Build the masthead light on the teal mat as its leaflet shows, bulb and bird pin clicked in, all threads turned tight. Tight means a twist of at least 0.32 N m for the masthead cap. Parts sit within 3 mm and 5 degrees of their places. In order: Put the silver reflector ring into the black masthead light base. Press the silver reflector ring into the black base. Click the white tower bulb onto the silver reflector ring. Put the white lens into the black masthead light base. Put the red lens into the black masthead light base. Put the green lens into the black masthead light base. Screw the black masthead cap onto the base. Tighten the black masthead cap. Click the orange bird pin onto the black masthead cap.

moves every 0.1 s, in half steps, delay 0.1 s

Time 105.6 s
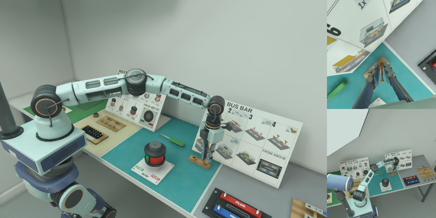C529 R559668433500600499544499410013e475585456

hold
hold
hold
hold
R500486500
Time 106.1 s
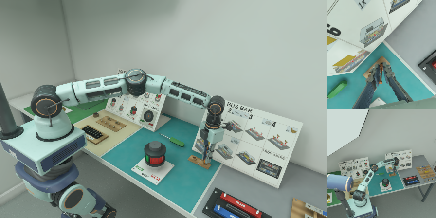C529 R559668433500600499544499410012e475585456

R500472500
R500454500
R500442500
R498420500
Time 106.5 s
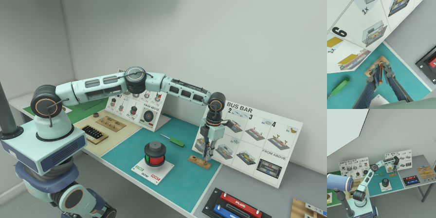C529 R559663433500600499544499410012e475582456

R490410499e490460501
R476404498e481448515
R458412497e470440530
R436432493500498500500e456434549
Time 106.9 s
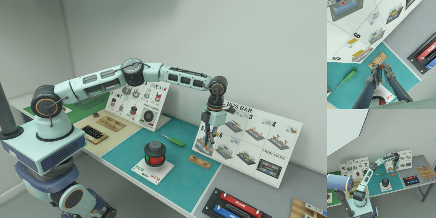C529 R557644433500600499544499410012e472572457

R416456494e447434560
R404476493500498502500e441440560
R400490491500496504500
R398494491
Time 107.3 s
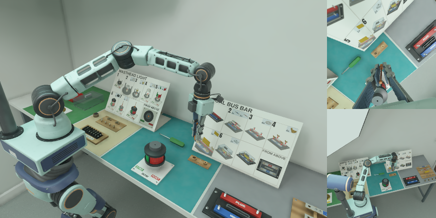C529 R540633431501600500545499411012e460557469

R396494490
R398494493498498502500
R400494491e438460532
R404494491500498502500e442466526
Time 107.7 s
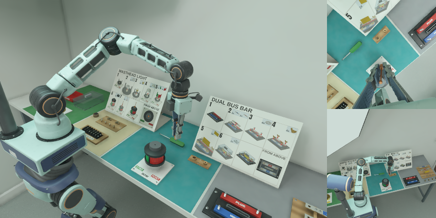C529 R519631429501600500547499412012e445545478

R414498492
R438506493
R464514495
R484514497
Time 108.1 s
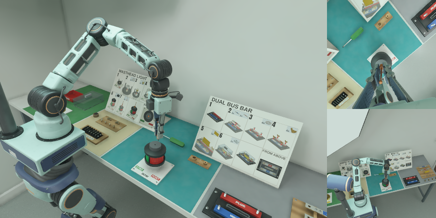C529 R501631428501600500547500412012e434539482

R494508498
R500504500
R500504500
hold
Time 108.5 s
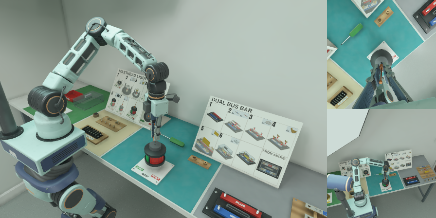C529 R498633427500600500547500412012e433539482

hold
hold
R502512500
R502522500
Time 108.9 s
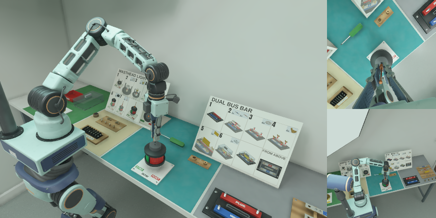C529 R498633427500600500547500412012e433539482

R502522500
R500516500
R500514500
R500516500
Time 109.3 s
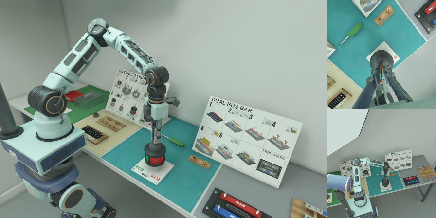C529 R499637427501600500547500412012e435540482

R500516498
R500516498
R500516498
hold
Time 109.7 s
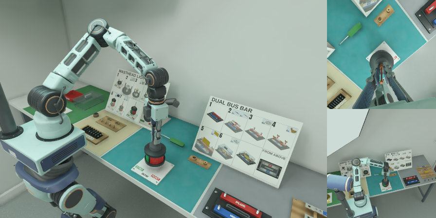C529 R499638427501600500547500412012e435540482

hold
R500508500
R500500500
R500494500
R500490498
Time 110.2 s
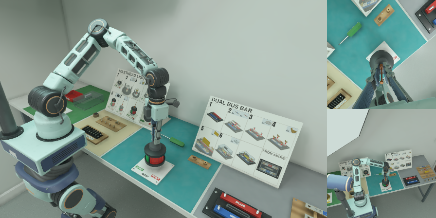C529 R499638427500600500547500412012e435540482

R500490498
R500490498
hold
hold
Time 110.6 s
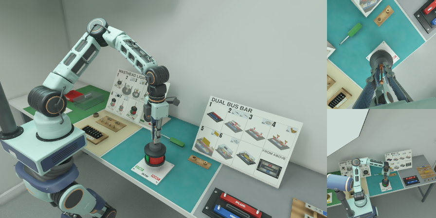C529 R499636427500600500547500412012e435539482

R500500502
hold
hold
hold
R498504500
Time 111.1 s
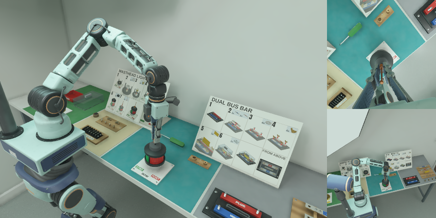C529 R499636427500600500547500412012e434539482

R498508500
R498510500
R498512500
R498516500
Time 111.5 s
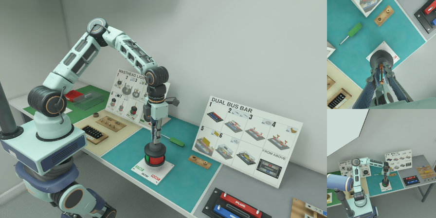C529 R499637427501600500547499412012e434539482

R498516500
R498512500
R498512500
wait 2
R498518500
R498524500
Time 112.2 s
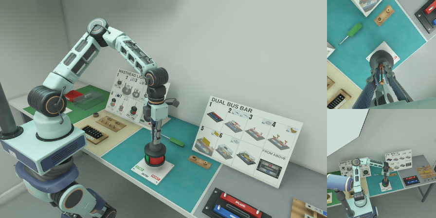C529 R499638427501600500547500412012e435540482

R500528500
R500526500
R500524500
hold
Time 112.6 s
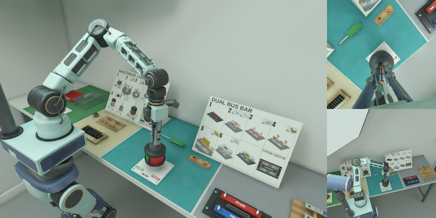C529 R499639427501600500547500412012e436540482

hold
R500514500
R500502500
R500500500
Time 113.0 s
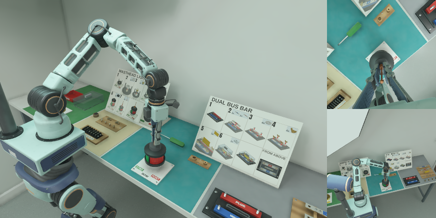C529 R499639427501600500547500412012e436540482

R500498500
hold
hold
R500498500500500500515
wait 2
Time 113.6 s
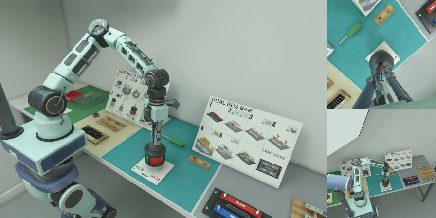C529 R499639427501600500547500412015e435540482

hold
hold
hold
R500482500e496500504
R500458500
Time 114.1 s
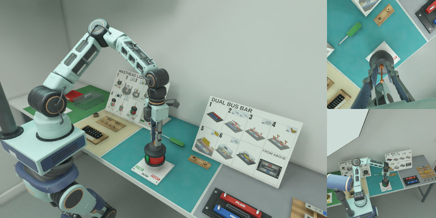C529 R499639427501600500547500412027e435540482

R500432500
R500414500
R498406500
R498410500500500502532
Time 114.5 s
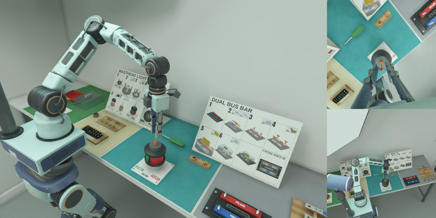C529 R499625427501600500547499412027e431536481

R494430500
R490452499e486490497
R492474499
R496490502
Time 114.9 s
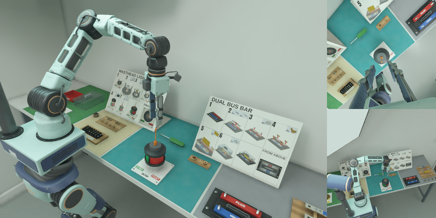C529 R498609427500600499547499412051e426532479

hold
hold
hold
hold
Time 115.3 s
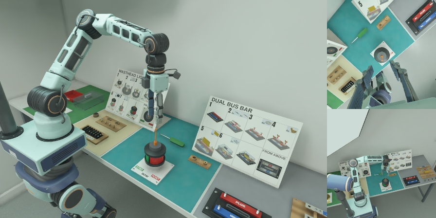C529 R497607427500600500547500412059e426531479

hold
hold
hold
hold
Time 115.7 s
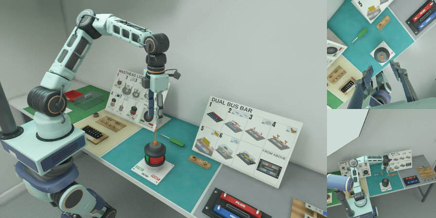C529 R497608427500600500547500412059e426531479

hold
hold
hold
hold
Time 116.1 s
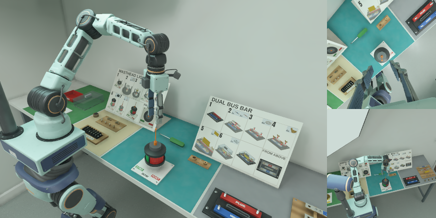C529 R497608427500600500547500412059e426531479

done
